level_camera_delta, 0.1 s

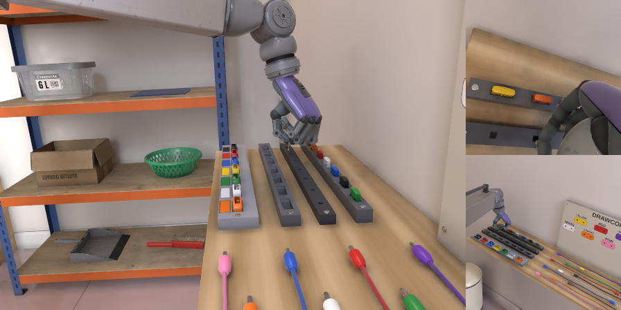R 97 184 682, -36 92 16, 81 39 -44, 0, tips 17 40 104, 20 53 102, 7 34 77, -8 29 69, -18 31 62. Base. Camera 212, -1 28 96, 100 5 0

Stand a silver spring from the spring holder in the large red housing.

R472491498500488500500t500503499i500498499m500500500r500500499l501500501 B500500500
